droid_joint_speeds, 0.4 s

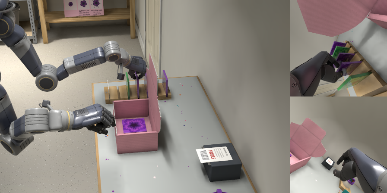R joints -30 16 77 126 49 -87 -49, 457 -280 252, 59 16 -79, 76 20 62, 9, tips 15 29 124, 15 63 125, 6 44 75, -10 40 66, -22 39 60. L joints 5 32 -8 76 -25 -71 -8, 616 305 101, 0 53 -85, -100 0 0, 0, tips 15 -37 124, 17 -55 126, 7 -43 70, -10 -40 62, -21 -39 56. Torso joints 666. Base. Camera 426 -1377 1041, 11 84 -53, 99 -13 0

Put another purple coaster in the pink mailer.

[0.00, 0.00, 0.00, 0.00, 0.00, 0.00, 0.00, 0.90, 0.000, 0.000, 0.000, 0.000, 0.000, 0.000, 0.000, 0.000, 0.000, 0.000, 0.000, 0.000, 0.000, 0.000, 0.000, -0.04, 0.20, -0.05, 0.33, 0.16, -0.45, -0.45, 1.00, 0.000, 0.000, 0.000, 0.001, 0.003, 0.001, 0.000, 0.000, -0.008, 0.000, -0.001, -0.008, 0.000, -0.001, -0.006, 0.000, 0.000, 0.000, 0.000]
